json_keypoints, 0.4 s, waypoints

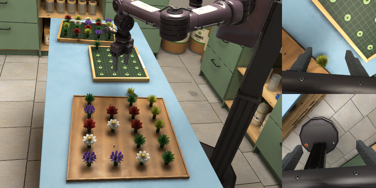R 307 -155 205, 0 0 -100, 0 -100 0, 110. L 472 332 125, -1 -5 -100, -18 -98 5, 68. Base. Camera -8 1368 780, 27 -77 -57, -90 -42 14
{"right": {"points": [307.6, -154.6, 325.2, 307.3, -89.9, 205.1, 307.3, -219.9, 205.4]}, "left": {"points": [473.1, 338.1, 245.0, 463.9, 289.4, 127.3, 479.3, 375.5, 123.0]}, "base": [0.0, 0.0, 0.000]}

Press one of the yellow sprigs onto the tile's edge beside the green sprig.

{"right": {"points": [307.5, -154.9, 325.3, 307.4, -90.0, 205.3, 307.4, -220.0, 205.4]}, "left": {"points": [455.9, 360.5, 224.9, 417.5, 314.7, 111.9, 424.4, 402.4, 108.3]}, "base": [0.1, 0.2, -0.001]}
